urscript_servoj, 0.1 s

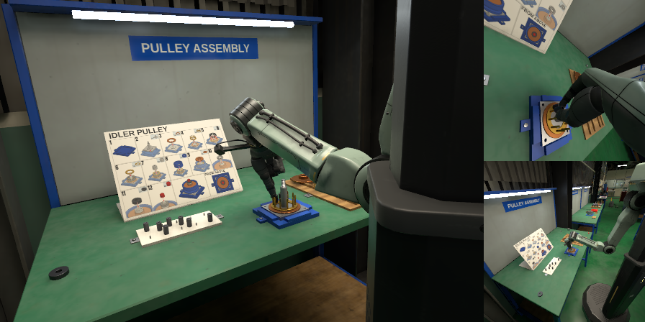R joints -62 7 107 -39 -95 37, 412 352 74, 9 -24 -97, 98 18 4, 2, tips 20 40 149, 22 68 150, 8 54 76, -13 52 68. Torso joints 736. Base. Camera -360 150 352, 91 34 -23, 33 -94 -7
servoj([-1.0814, 0.1192, 1.8650, -0.6723, -1.6513, 0.6485])
rq_move(251)
set_thumb([0.020, 0.040, 0.149])
set_index([0.022, 0.068, 0.150])
set_middle([0.008, 0.054, 0.076])
set_ring([-0.013, 0.052, 0.068])
set_torso([0.736])
set_base([0.000, 0.000, 0.0000])

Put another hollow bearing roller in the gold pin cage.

rq_move(249)
set_index([0.022, 0.069, 0.150])
set_base([0.000, 0.000, 0.0002])
